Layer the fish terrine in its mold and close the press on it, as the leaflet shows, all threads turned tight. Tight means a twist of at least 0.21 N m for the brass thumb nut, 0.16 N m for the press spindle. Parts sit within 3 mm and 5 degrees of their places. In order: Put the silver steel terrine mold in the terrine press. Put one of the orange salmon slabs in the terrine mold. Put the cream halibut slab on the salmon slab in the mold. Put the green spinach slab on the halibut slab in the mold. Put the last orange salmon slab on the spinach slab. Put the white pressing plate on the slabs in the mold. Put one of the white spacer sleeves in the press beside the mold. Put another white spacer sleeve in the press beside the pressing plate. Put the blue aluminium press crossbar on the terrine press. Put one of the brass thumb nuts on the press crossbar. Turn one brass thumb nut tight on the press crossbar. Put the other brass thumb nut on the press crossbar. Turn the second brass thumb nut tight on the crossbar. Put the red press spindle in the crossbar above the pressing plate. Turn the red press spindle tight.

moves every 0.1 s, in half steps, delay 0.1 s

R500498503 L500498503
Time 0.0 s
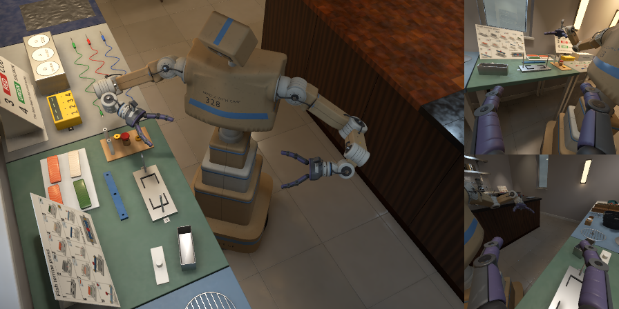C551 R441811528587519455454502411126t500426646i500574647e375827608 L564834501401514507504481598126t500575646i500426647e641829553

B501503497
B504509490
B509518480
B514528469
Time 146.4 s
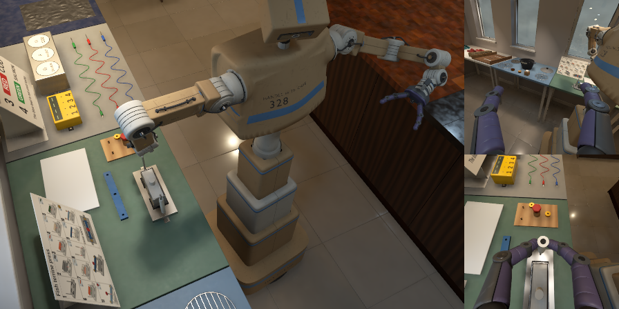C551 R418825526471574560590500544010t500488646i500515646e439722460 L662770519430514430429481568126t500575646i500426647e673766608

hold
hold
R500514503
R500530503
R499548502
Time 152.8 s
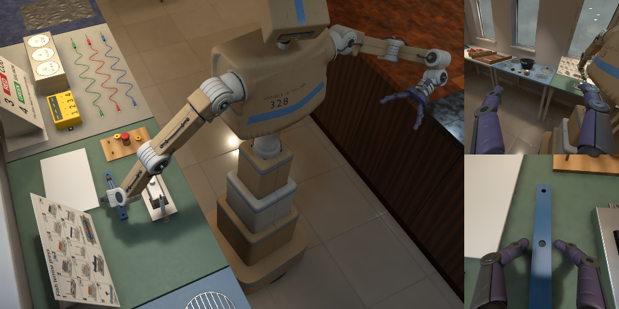C551 R389878497472579555589500545041t500471646i500528646e445780472 L662770519430514430429481568126t500575646i500426647e674767607

Rt500505500i500496500
hold
hold
Rt500505500i500496500
Rt500505500i500496500
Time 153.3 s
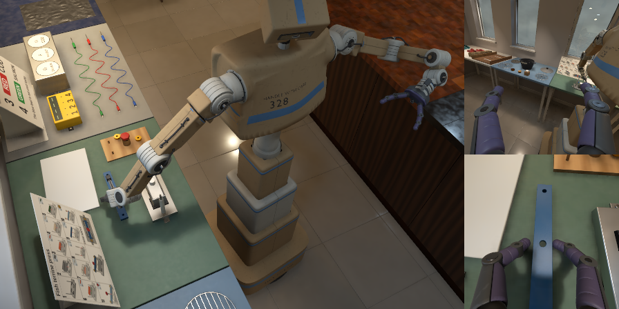C551 R389878497472579555589500545036t500473646i500526646e445779472 L662770519430514430429481568126t500575646i500426647e673767608

Rt500505500i500501500
Rt500506500i500501500
hold
Rt500506499
Rt500506499
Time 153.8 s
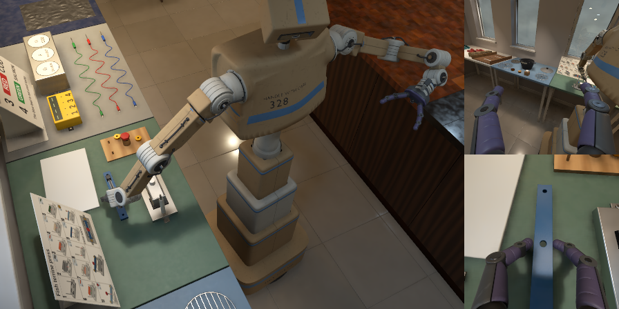C551 R389878497471579555589501545032t500478647i500526646e445779472 L662770519430514430429481568126t500575646i500426647e673767608

Rt500506499
Rt500505499i500494499
Rt500514494i500478493
Rt500524489i500465485
Rt500526487i500463482
Rt500526487i500463482
hold
Rt500526488
hold
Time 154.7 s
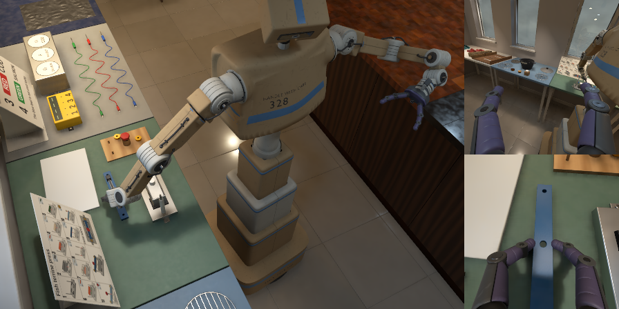C551 R389878497472579555589500545025t500482645i500523646e445780472 L662770519430514430429481568126t500575646i500426647e674767607

R503502503498500499500
hold
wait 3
R503500503
R502486504
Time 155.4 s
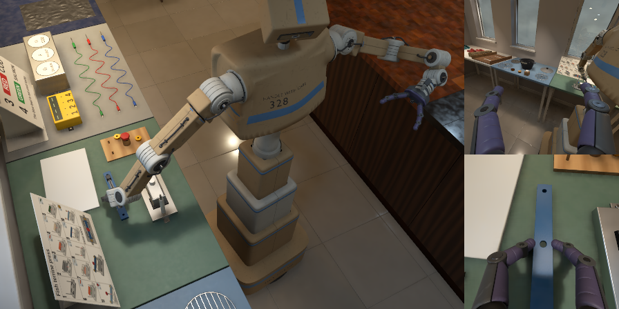C551 R389878497472579555589500545025t500482645i500523646e444779472 L662770519430514430429481568126t500575646i500426647e674767607

R500472503
R499460502
R502460501
R502472501
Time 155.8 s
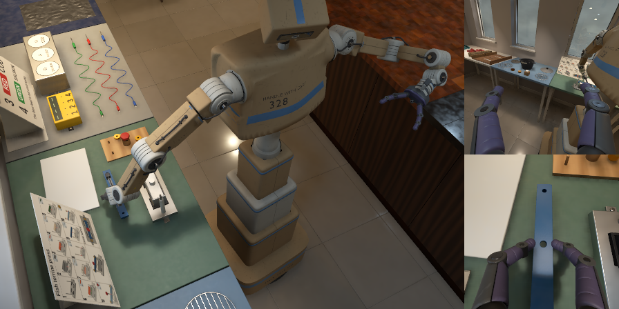C551 R389874497472579554589500546025t500482645i500524646e441772469 L662769518430514430429481568126t500575646i500426647e674767607

hold
hold
hold
R509480502
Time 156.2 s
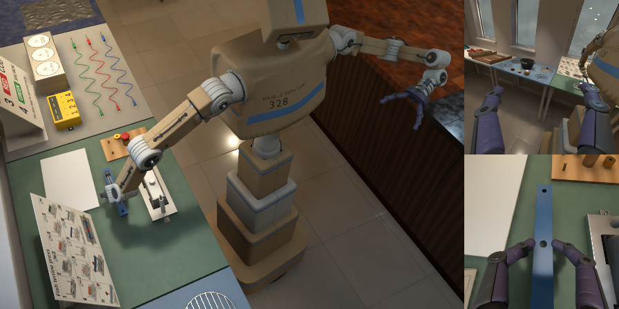C551 R390871497472579555589500545025t500482645i500524646e440768468 L662770518430514430429481568126t500575646i500426647e674767607

R522462505
R543438505500502500500
R563422507
R577410508
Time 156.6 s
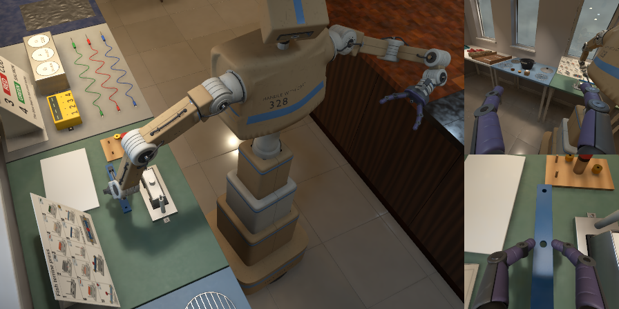C551 R396863498472579555589500545025t500482645i500524646e437758465 L662769518430514430429481568126t500575646i500426647e674767607

R589406510501502498500
R593408511
R596414511
R596428511501504498500
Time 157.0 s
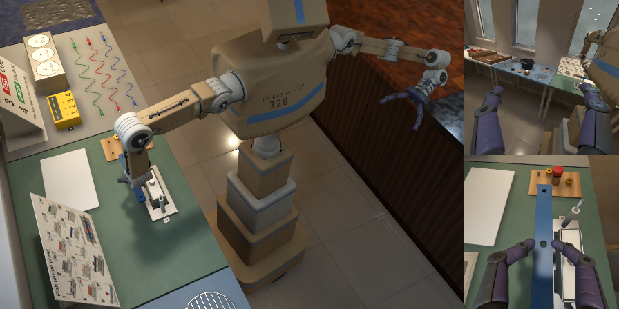C551 R414845499472579554589501545025t500482645i500524646e436736461 L662770518430514430429481568126t500575646i500426647e673767607

R589450510
R562482508
R533510505
R513514503
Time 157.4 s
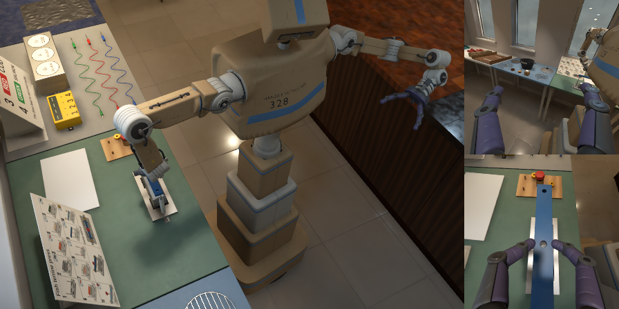C551 R429837500473579555590500544025t500482645i500524646e437728461 L662770519430514430429481568126t500575646i500426647e673767608

R504506501
hold
hold
hold
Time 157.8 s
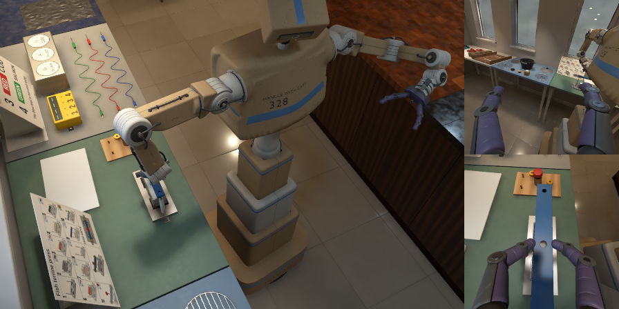C551 R430839500474579555590500543025t500482645i500524646e437730461 L662770518430514430429481568126t500575646i500426647e673767608

hold
hold
hold
hold
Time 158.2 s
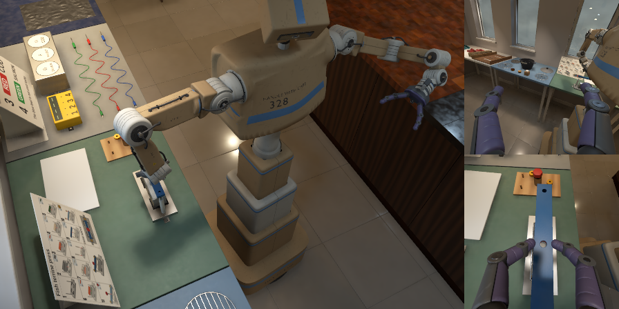C551 R430839500474579555590500543025t500482645i500524646e437730461 L662770519430514430429481568126t500575646i500426647e673767608

R499504504
R499510504498500499500
R500512503
R500510503
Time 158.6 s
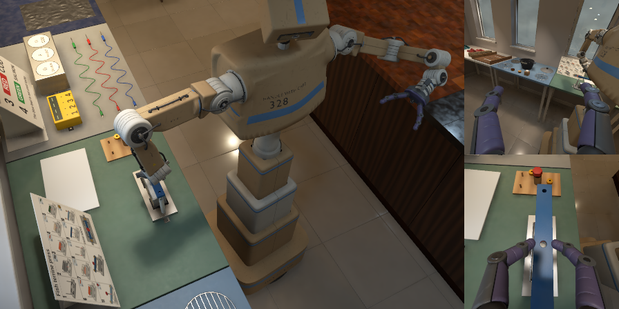C551 R430841501474579555590499543025t500482645i500524646e436732461 L662770519430514430429481568126t500575646i500426647e673767608

R500510503
R499510502
hold
hold
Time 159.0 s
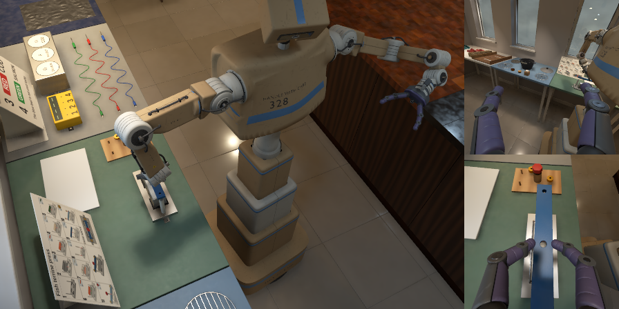C551 R430843501474579555590499543025t500482645i500524646e436734461 L662770518430514430429481568126t500575646i500426647e673767608

hold
R502498501
hold
R500506503
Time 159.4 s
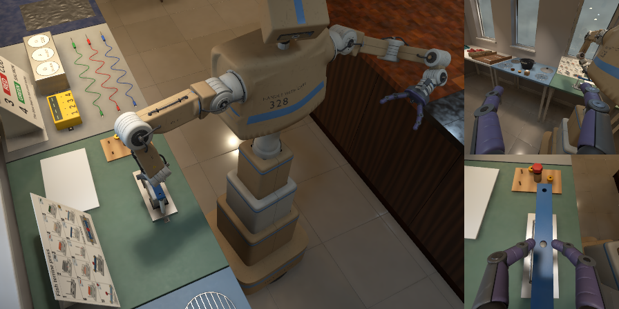C551 R430844501474579555590499543025t500482645i500524646e436735461 L662770519430514430429481568126t500575646i500426647e673767608

R500516503
R500520503502500501500
R499518502
R500516500
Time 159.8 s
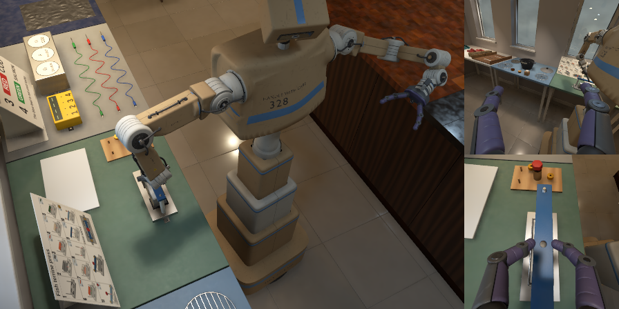C551 R430847501474579556590500543025t500482645i500524646e436738461 L662770519430514430429481568126t500575646i500426647e673767608

R500518500
hold
R499512502
hold
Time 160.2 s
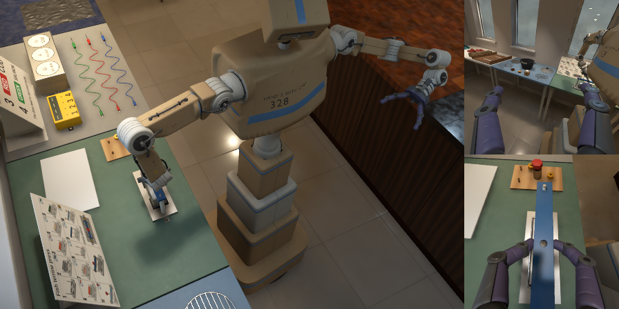C551 R430848501473578556590500543025t500482645i500524646e436741461 L662770519430514430429481568126t500575646i500426647e673767608

hold
R500504500
R499498502
R499496502
R499494502501500498500t500525489i500462481
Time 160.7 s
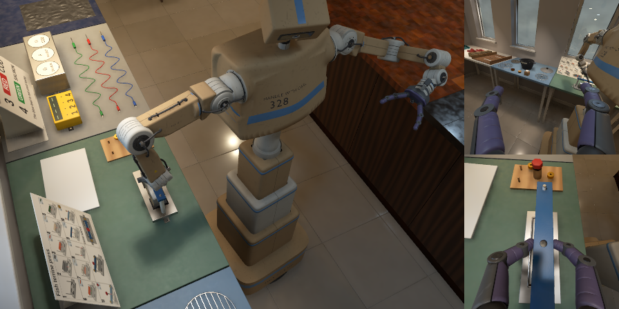C551 R430848501473579556590500543025t500482645i500524646e436740461 L662770519430514430429481568126t500575646i500426647e673767608

hold
R499494502
hold
hold
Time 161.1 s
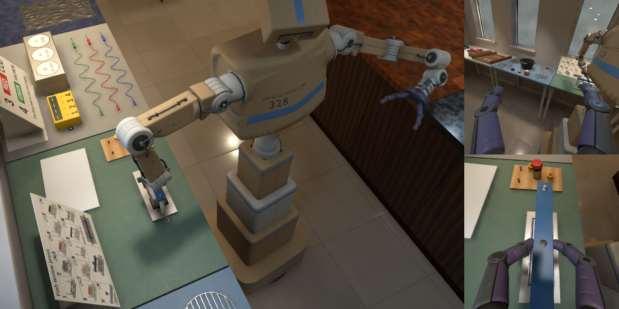C551 R430848501474578556590499543025t500482646i500523646e436740461 L662770518430514430429481568126t500575646i500426647e673767608

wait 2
R502498501500500503500
hold
R500500500
R500500500
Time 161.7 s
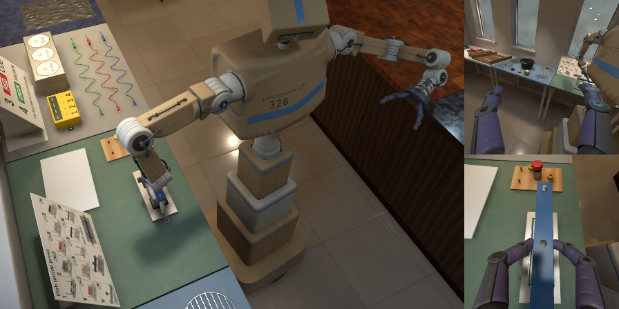C551 R430848501473578556590500543025t500481646i500523646e436740461 L662770519430514430429481568126t500575646i500426647e673767608

R500500500
R500500503
R500500503
R500502503
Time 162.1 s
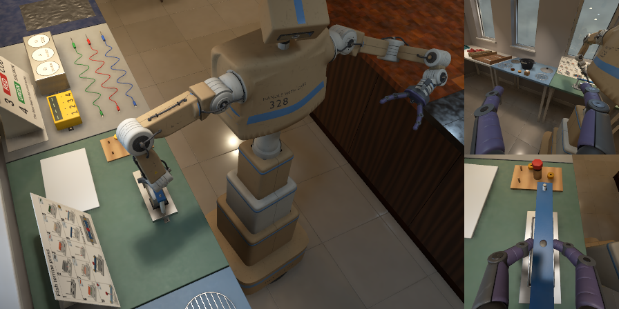C551 R430849500473578556590500543025t500481646i500523646e437741461 L662770519430514430429481568126t500575646i500426647e673767608

hold
R499500502
hold
hold
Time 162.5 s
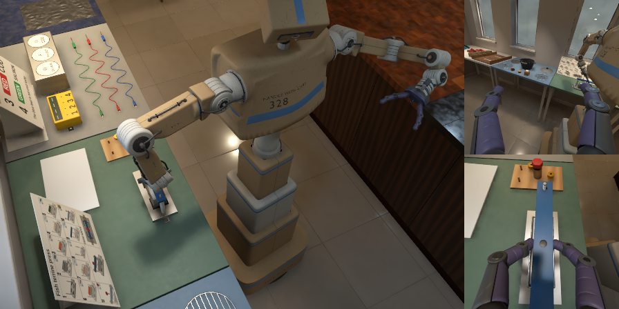C551 R430849500473578556590500543025t500481646i500523646e437742461 L662770519430514430429481568126t500575646i500426647e673767608

hold
R500500503498500499500
R500504503
R500506503498498499500
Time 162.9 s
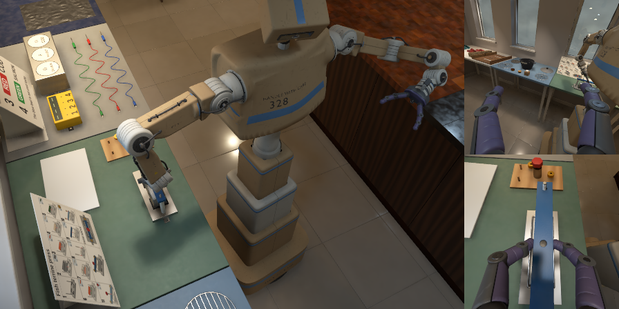C551 R430850501473578556590500543025t500481646i500523646e437742461 L662770519430514430429481568126t500575646i500426647e673767608

R499504502498498499500
R499502502
hold
hold
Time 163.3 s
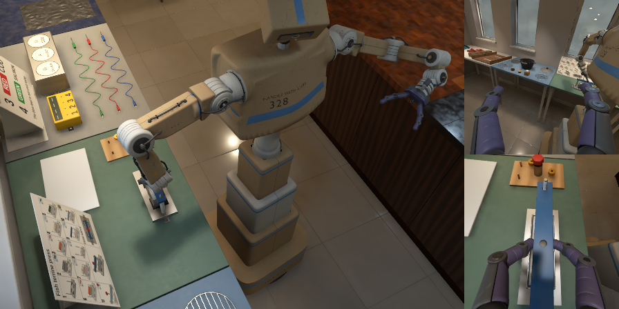C551 R430851501473579555590499544025t500481646i500523646e437743461 L662770519430514430429481568126t500575646i500426647e673767608

hold
Rt500513495i500480493
Rt500501500i500499500
Rt500498500i500502500
Rt500496500i500504500
Rt500488500i500508500
Rt500488500i500509500
Rt500493500i500503500
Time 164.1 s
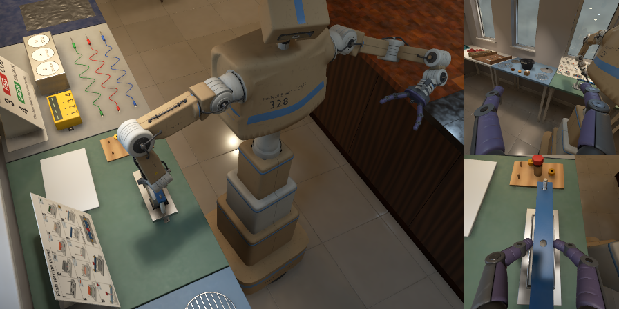C551 R430851501473579555590500544037t500475646i500528646e437743461 L662770519430514430429481568126t500575646i500426647e673767608

hold
hold
hold
R502482494
R505466488
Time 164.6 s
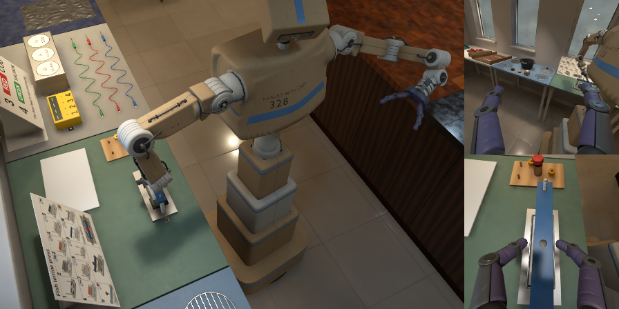C551 R430851501473579555590499544047t500468646i500532646e437743461 L662770519430514430429481568126t500575646i500426647e673767608

R507458485
R508464488
R504476493
hold
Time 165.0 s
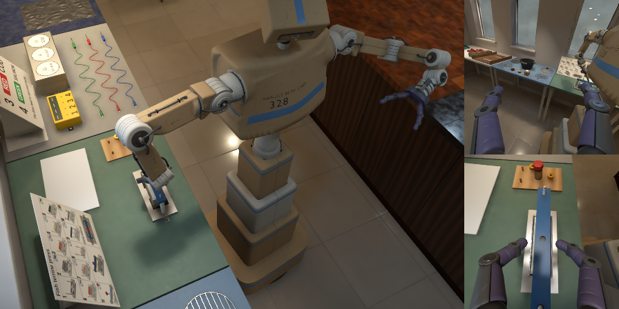C551 R432844497473579555590500544047t500468646i500532646e436736460 L662770519430514430429481568126t500575646i500426647e673767608

hold
hold
B497501501
B487502501
B473504502
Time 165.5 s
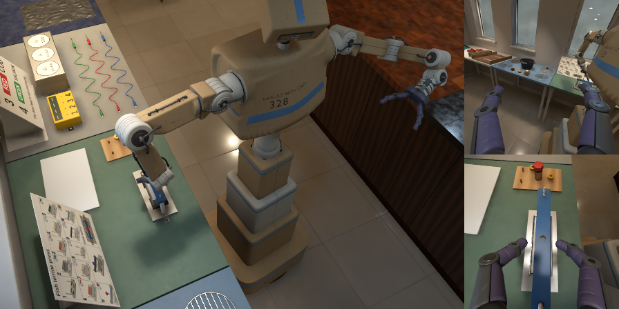C551 R432843497473579555590499544047t500468646i500532646e436735461 L662770519430514430429481568126t500575646i500426647e673767608

B460506503
B448508503
B441509503
B437509504
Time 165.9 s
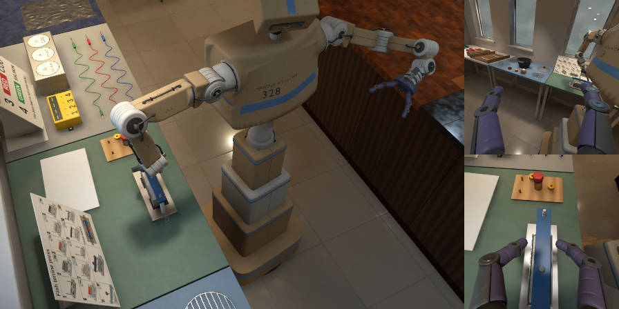C551 R424843513473579555589499545047t500468646i500532646e430735474 L654770536430514430428481567126t500575646i500426647e666767623

B439509504
B442508503
B449508503
B461506502
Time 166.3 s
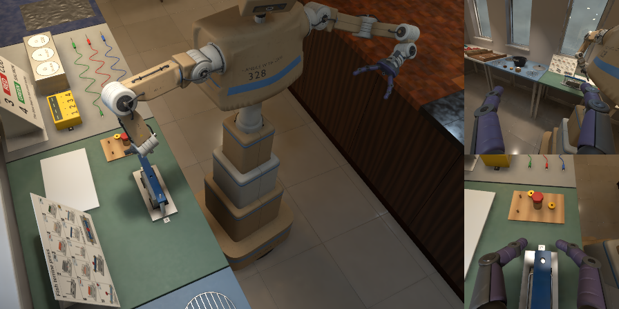C551 R413843534472579555589500546047t500468646i500532646e420735495 L643770560431514429428481566126t500575646i500426647e654767646

B475504502
R504498495500500500500 B488501501
hold
hold
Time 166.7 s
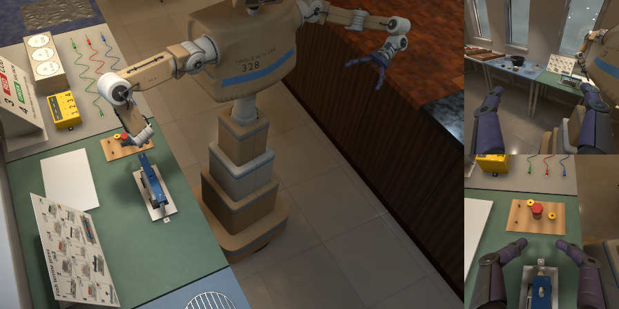C551 R409843542472579554589500546047t500468646i500532646e415736505 L639769569431514428427481566126t500575646i500426647e649767657

hold
hold
hold
hold
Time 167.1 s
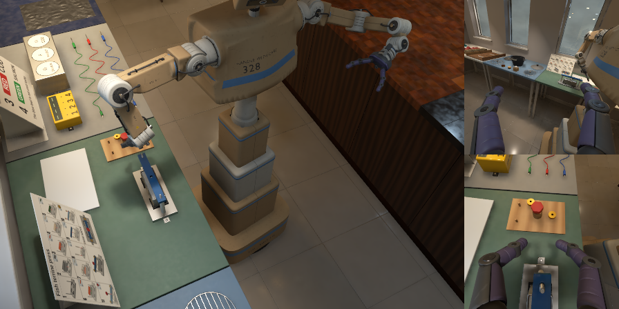C551 R410843541472579554589499546047t500468646i500532646e415735505 L639770568431514429427481566126t500575646i500426647e648767657

hold
R499498502498498499500t500501500
R491496511493492496500t500503500i500496500
R482494524487484491500t500509498i500487498
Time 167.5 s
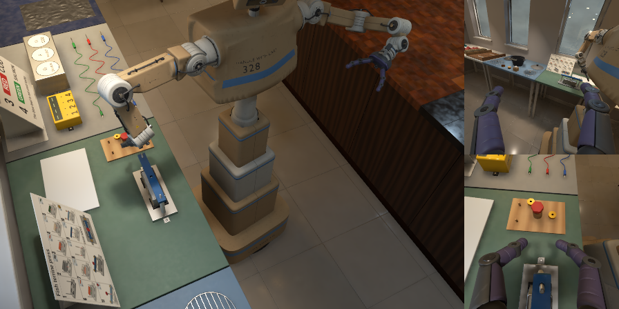C551 R409843541472580553588499547046t500468646i500532646e415735505 L639770568431514429427481566126t500575646i500426647e648767657

R467500545479474485500t500504499i500495499
R455508562473466479500t500498501i500502501
R444516571470464477500t500496501
R437518570471464478500
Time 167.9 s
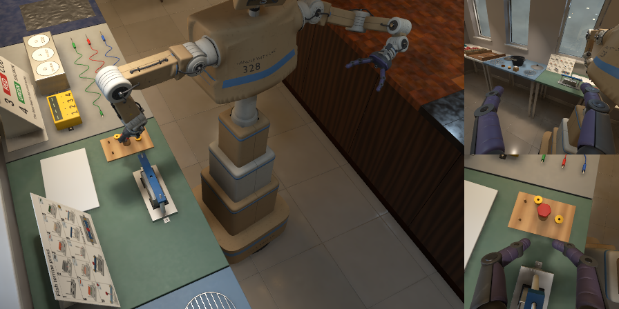C551 R404845549472588539579498561036t500473646i500525646e415730506 L639770568431514429427481566126t500575646i500426647e648767657

R433522569473464477500t500499500i500502500
R427532572474462472500
R421546580473456467500e468646599
R432556579478460468500e469626631
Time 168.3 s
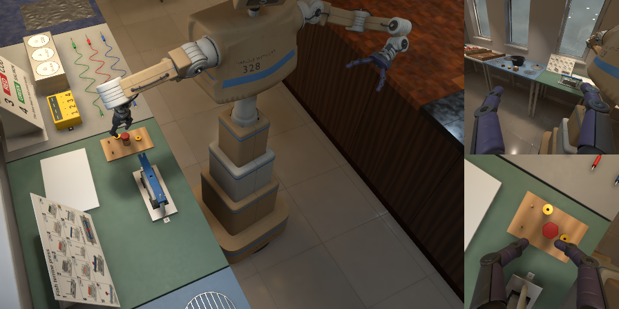C551 R389851564483598513558499581043t500470646i500529647e411745511 L639770568431514429427481566126t500575646i500426647e649767657

R445560574482468472500e476596651
R463558552486478480500e490562628
R481548531492488491500
R493532515
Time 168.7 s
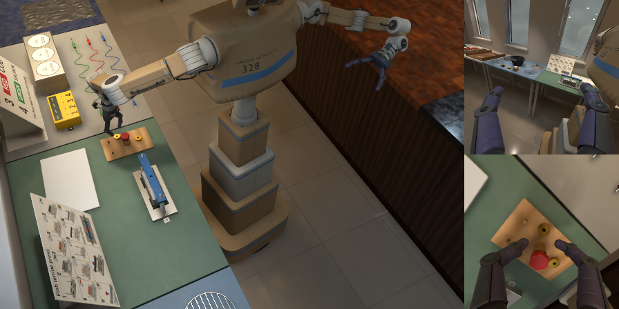C551 R379863576500600501540499592043t500470646i500530647e406765537 L638769568431514429427481566126t500575646i500426647e649767657

R497514503
R500504500
hold
R500500500500500500500
